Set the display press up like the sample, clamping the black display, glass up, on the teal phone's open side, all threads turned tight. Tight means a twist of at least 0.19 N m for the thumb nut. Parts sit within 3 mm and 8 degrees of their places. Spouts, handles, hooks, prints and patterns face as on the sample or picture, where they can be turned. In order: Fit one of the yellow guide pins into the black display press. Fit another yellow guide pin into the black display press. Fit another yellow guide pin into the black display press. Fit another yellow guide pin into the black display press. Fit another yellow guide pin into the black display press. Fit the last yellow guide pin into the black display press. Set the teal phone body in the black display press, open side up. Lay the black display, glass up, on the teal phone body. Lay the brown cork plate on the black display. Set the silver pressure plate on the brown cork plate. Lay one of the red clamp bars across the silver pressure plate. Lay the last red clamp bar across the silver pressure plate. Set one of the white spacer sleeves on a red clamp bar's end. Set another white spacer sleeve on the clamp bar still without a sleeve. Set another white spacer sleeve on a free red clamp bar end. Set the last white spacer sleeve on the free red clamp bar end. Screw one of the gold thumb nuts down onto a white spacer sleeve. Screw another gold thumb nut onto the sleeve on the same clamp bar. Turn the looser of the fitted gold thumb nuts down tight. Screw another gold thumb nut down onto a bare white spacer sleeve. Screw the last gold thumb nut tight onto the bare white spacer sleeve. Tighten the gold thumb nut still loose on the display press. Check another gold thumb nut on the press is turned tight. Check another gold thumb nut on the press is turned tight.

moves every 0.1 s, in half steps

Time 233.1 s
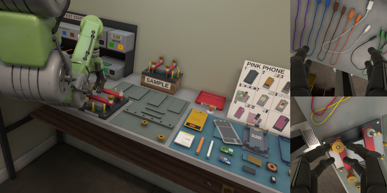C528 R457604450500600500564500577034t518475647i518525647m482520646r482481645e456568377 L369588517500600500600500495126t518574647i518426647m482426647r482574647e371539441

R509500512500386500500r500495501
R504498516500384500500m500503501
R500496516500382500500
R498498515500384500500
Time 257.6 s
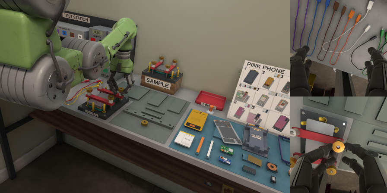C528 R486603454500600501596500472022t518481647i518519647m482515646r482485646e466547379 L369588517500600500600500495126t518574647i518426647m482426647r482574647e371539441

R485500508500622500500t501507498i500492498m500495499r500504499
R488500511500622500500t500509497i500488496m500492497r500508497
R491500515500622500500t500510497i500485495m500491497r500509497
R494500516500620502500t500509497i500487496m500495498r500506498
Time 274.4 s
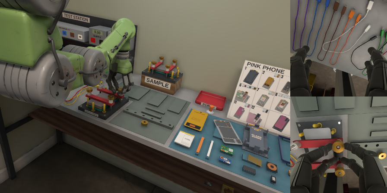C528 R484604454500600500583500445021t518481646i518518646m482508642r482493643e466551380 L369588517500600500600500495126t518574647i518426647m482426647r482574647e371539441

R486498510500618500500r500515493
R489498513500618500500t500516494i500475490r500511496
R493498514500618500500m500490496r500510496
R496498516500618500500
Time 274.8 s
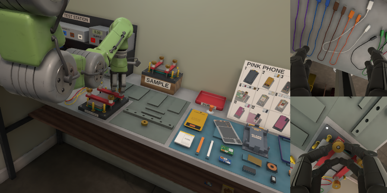C528 R482604457500600500514500401020t518482646i518518647m482506642r482495642e465554383 L369588517500600500600500495126t518574647i518426647m482426647r482574647e371539441

R500498516500616500500r500510495
R504498516500618500500
R508498515500618500500
R511498512500618500500
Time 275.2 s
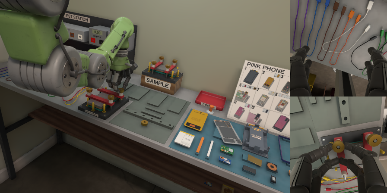C528 R483604461500600500435499424020t518482646i518518647m482506642r482495642e466556387 L369588517500600500600500495126t518574647i518426647m482426647r482574647e371540441

R515498509502616500500
R516498506502618500500
R517498502500618500500
R518498499500618500500
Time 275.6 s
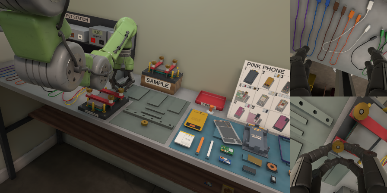C528 R487604463500600500400500498020t518482646i518517647m482506642r482495642e468558389 L369588517500600500600500495126t518574647i518426647m482426647r482574647e371540441

R519498495500616500500
R518498489500616500500i500477490m500491496r500509496
R517498487500616500500
R515498484500618500500
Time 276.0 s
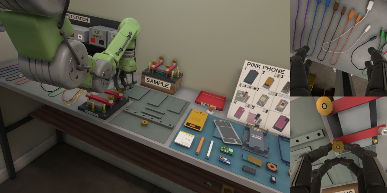C528 R490604461500600500432500573020t518482646i518517647m482506642r482495642e470561389 L369588517500600500600500495126t518574647i518426647m482426647r482574647e371539441

R510498481500618500500
R507500480500618500500t500515494i499478491m500492497r500508496
R503500479500618500500i499478491
R498498478500618500500t501514494
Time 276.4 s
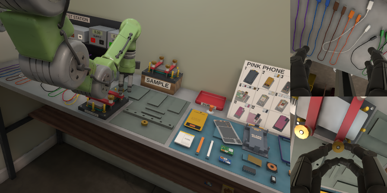C528 R491604458500600500511500599020t518482646i518517647m482507643r482495642e470564387 L369588517500600500600500495126t518574647i518426647m482426647r482574647e371539441

R495498479500616502500i499479491r500507496
R491500482500616502500
R489498482499616502500
R486498485498618500500
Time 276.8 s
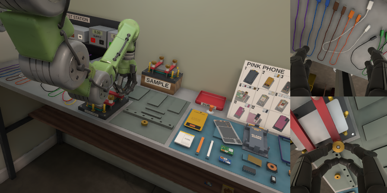C528 R490604454500600500581500558020t519482646i518518647m482506642r482495642e469567384 L369588517500600500600500495126t518574647i518426647m482426647r482574647e371539441

R485498489500610500500t500515494i499477490m500491496r500509496
R488498493500570500500
Rt500516494i499476490m500490495r500510495
R500498498500504500500
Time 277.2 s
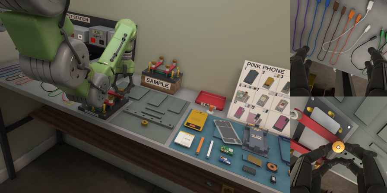C528 R488604454500600500598500520020t519482646i518518647m482506642r482495642e468569384 L369588517500600500600500495126t518574647i518426647m482426647r482574647e371539441

Rt500515494i500477490m500491496r500509495
hold
Rt500511496i500483493m500494497r500506497
Rt500504499i500494498m500498499r500502499
R500496498t500499500i500501500m500501500r500499500
Rt500499500i500501500m500501500r500499500
Rt500498500i500501500m500502500r500498500
Rt500498500i500501500m500502500r500498500
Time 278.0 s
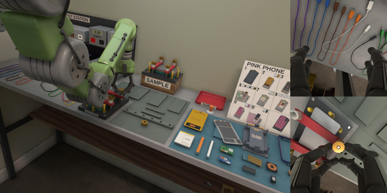C528 R488604454500600500598500520025t519480647i518520647m482508643r482492643e468569384 L369588517500600500600500495126t518574647i518426647m482426647r482574647e371539441

R501494496t500494500i500505500m500508501r500492501
R501484496i500506500m500513503r500487503
R503474495500496500500t500497500i500505499m500513503r500486503
R508474492500480500500i500502499m500510502
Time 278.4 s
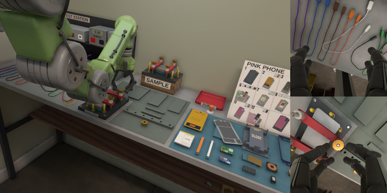C528 R488601454500600500597500523035t519474647i518525647m482520645r482480645e468567384 L369588517500600500600500495126t518574647i518426647m482426647r482574647e371539441

R514482488500460500500m500506501r500494501
R523492484500432500500
R531498482500410500500m500502501r500498501
R533500483500396500500
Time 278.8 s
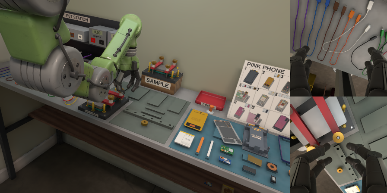C528 R493599451500600500573500569035t519475647i518525646m482524646r482476646e470564382 L369588517500600500600500495126t518574647i518426647m482426647r482574647e371539441

R531498486500392500500
R530498486500390500500
R528498487500388500500
R521498486500390500500
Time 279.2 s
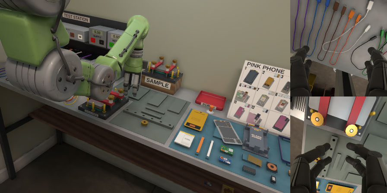C528 R499599449500600500502500600035t519475647i518525646m482525647r482475647e472561381 L369588517500600500600500495126t518574647i518426647m482426647r482574647e371539441

R519498487500390500500
R515500486500390500500
R513500486502390500500
R510500483502390500500
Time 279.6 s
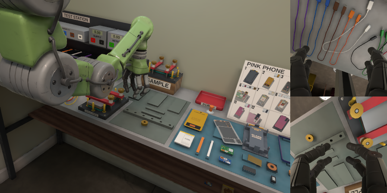C528 R502599447500600501430499571035t519475647i518525646m482525647r482475647e473558378 L369588517500600500600500495126t518574647i518426647m482426647r482574647e371539441

R508498482500390500500
R507498478500388498500
R504498476500388498500
R503498472500390500500
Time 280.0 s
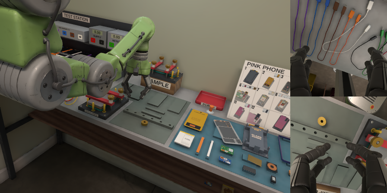C528 R503599442500600500400500499035t519475647i518525646m482525647r482475647e472556375 L369588517500600500600500495126t518574647i518426647m482426647r482574647e371539441

R504498468500390500500
R505500464500390500500
R507500461500390500500
R508500459500390500500
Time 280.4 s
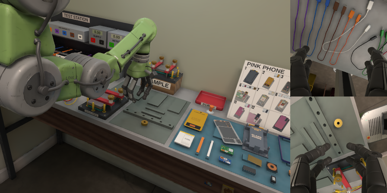C528 R504599435500600500431500428035t519475647i518525646m482525647r482475647e470553368 L369588517500600500600500495126t518574647i518426647m482426647r482574647e371539441

R512502458500390500500
R516514457500388500500
R517532454500390500500
R518556456500396500500
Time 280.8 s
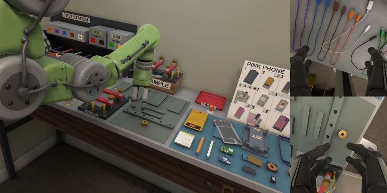C528 R508604427500600500503500400035t519475647i518525646m482525647r482475647e469552361 L369588517500600500600500495126t518574647i518426647m482426647r482574647e371539441

R519570460500408500500
R515562471500432500500
R512542481501456498500
R506518490501478498500
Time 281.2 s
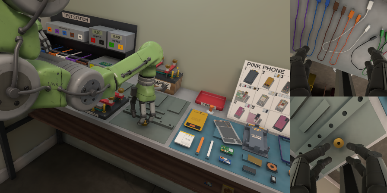C528 R511615422500600500545500411035t519475647i518525646m482525647r482475647e468555357 L369588517500600500600500495126t518574647i518426647m482426647r482574647e371539441

R500506494
hold
hold
R500508500
R500516500
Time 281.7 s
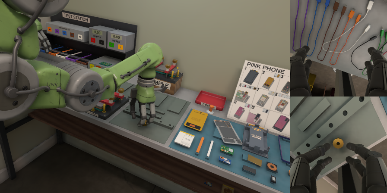C528 R510616422500600500546500411035t519475647i518525646m482525647r482475647e468556357 L369588517500600500600500495126t518574647i518426647m482426647r482574647e371539441

R500518498
R500518498
R500512498
R501506498
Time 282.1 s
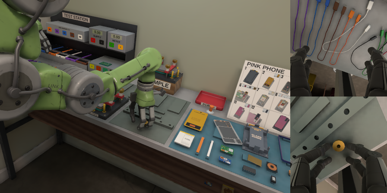C528 R510620422500600500546500411035t519475647i518525646m482525647r482475647e468557357 L369588517500600500600500495126t518574647i518426647m482426647r482574647e371539441

R501502498
hold
hold
R500500498t500503500i500498500m500497500r500503500
Rt500505500i500495500m500495500r500505500
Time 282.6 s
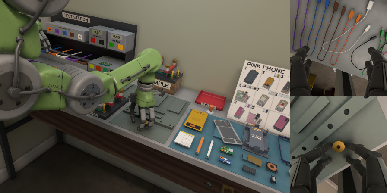C528 R510620422500600500546500411033t519476647i518525646m482524647r482476647e468557357 L369588517500600500600500495126t518574647i518426647m482426647r482574647e371539441

R499500496t500505500m500495500r500505500
Rt500505500i500495500m500495500r500505500
Rt500504500i500495500m500496500r500504500
R500498500t500503499i500496499m500495499r500505499
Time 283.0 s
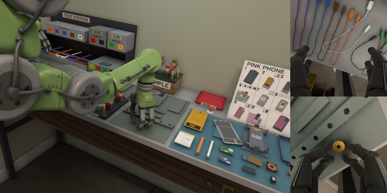C528 R510620422500600500546500411023t519481647i518520647m482518647r482482647e468557357 L369588517500600500600500495126t518574647i518426647m482426647r482574647e371539441

R491484506500494500500t500506498i500491497m500491497r500509497
R477466516500486500500t500509496i500487495m500488495r500512495
R459436533500472500500
R442414548500460502500t500510497i500487496m500493498r500507498
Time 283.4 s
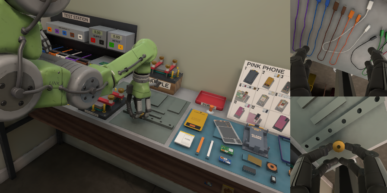C528 R504611427500600500558500419021t519482646i518519646m482507642r482493642e467554358 L369588517500600500600500495126t518574647i518426647m482426647r482574647e371539441

R430406559500452500500e496470540
R425414564500450500500i500486496e495476547
R426438566500448502500t500508497i500488496m500499500r500501500
R428464566500448502500t500506498i500491497m500502501r500498501
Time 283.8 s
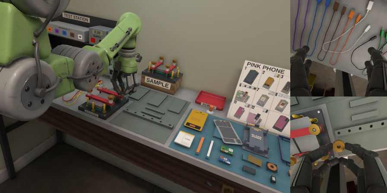C528 R489596440500600500584500445021t519482646i518519646m482507643r482493643e465548367 L369588517500600500600500495126t518574647i518426647m482426647r482574647e371540441

R428488566500450502500t500504498i500493498m500504501r500496501
R428496566500450502500t500503499i500495499m500506502r500495502
R428498566500450502500i500496499m500506502r500494502
R428498566502450500500r500496501
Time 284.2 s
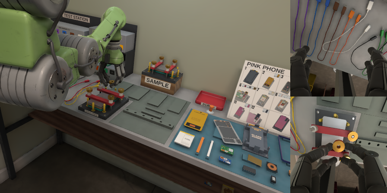C528 R474595455500600499598500479022t519482647i518520647m482513645r482488645e462544378 L369588517500600500600500495126t518574647i518426647m482426647r482574647e371540441

R433500562502452501500i500494498m500501500r500499500
R445506553502458501500t500505499i500493498m500498499r500501499
R464514536502472501500t500506498i500491497m500496498r500503498
R482520519502486501500t500507498r500504499
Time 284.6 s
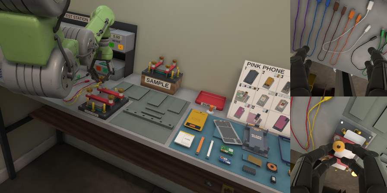C528 R463597465500600499600500505022t519482647i518519647m482511644r482489644e458541388 L369588517500600500600500495126t518574647i518426647m482426647r482574647e371540441

R493516506t500506498r500503499
Rr500501500
R501500496502500500500t500505499i500493498m500501501r500499501
Rt500504499i500494498m500502501r500497501
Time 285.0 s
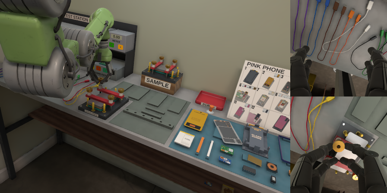C528 R463599466500600500600500506022t519482647i518519647m482511644r482490644e458542389 L369588517500600500600500495126t518574647i518426647m482426647r482574647e371540441

R501500496502498500500t500503499i500495499m500503502
R503502497502488500500i500496499m500504501r500496501
R503504495500478500500t500502499i500497499
R505508497500472500500i500497499m500503501r500497501
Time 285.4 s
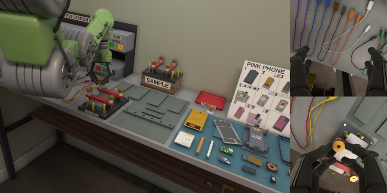C528 R463600465500600500599500516023t519481647i518520647m482514645r482486645e458543388 L369588517500600500600500495126t518574647i518426647m482426647r482574647e371540441

R505510497500470500500i500496499r500499501
R506514499500470500500t500506498i500492498m500496499r500503499
R506514499500472500500t500507498i500490497m500493498r500506498
R504510499500472500500m500494498
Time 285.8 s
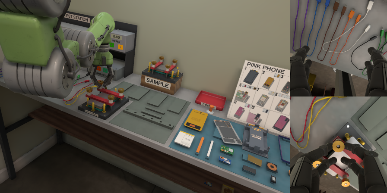C528 R464603466500600500593500537021t519482647i518519647m482511645r482489644e459543388 L369588517500600500600500495126t518574647i518426647m482426647r482574647e371540441

R504506499502472500500t500506498i500492497m500498499r500502499
R503502497502482500500t500505498i500495498m500502500r500498500
Rt500504499i500496499m500504501r500496501
Rt499503499i500497499m500505501
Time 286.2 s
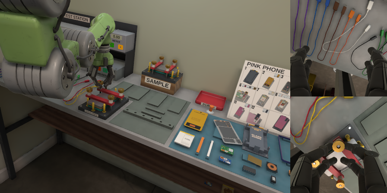C528 R464603466500600501588500547022t519482647i518519646m482512645r482488644e459543388 L369588517500600500600500495126t518574647i518426647m482426647r482574647e371540441

Rt499504499i500494499m500501501r500499501
R500500498500508500500t499507497i500492497m500497499r500503499
R495500495500548500500t500508497i500489497m500494498r500506498
R486500493500592500500i500490497r500505498
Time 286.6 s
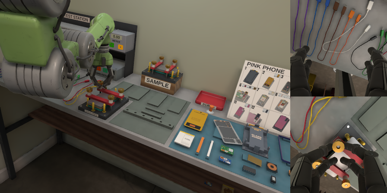C528 R463603465500600500597500526021t518482646i518518646m482510644r482491644e458544388 L369588517500600500600500495126t518574647i518426647m482426647r482574647e371540441

R483500496500614500500
R482500501500618500500m500499500
R483500504500620502500t500507498i500491497m500501500r500499500
R485500508500620502500t500506498i500492498m500502501r500498501
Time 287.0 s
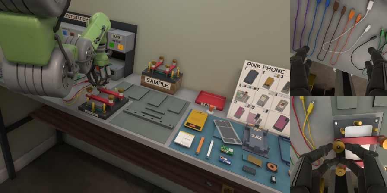C528 R459603466500600501583500444021t518482646i518519646m482508643r482492643e457548389 L369588517500600500600500495126t518574647i518426647m482426647r482574647e371540441

R488500511500618500500i500493498
R491500515500620500500m500502501r500498501
R494500516500620500500t500505499
R498500517500620502500
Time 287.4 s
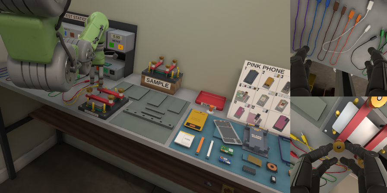C528 R457603470500600500512500401021t518482646i518520646m482510644r482490644e456550392 L369588517500600500600500495126t518574647i518426647m482426647r482574647e371540441

R502500516500618502500
R506500515500618500500t500504499i500493498m500502501r500498501
R510500514500620500500t500503499i499495499m500503501r500497501
R514500513500620500500t501502499i499496499m500504501r500496501
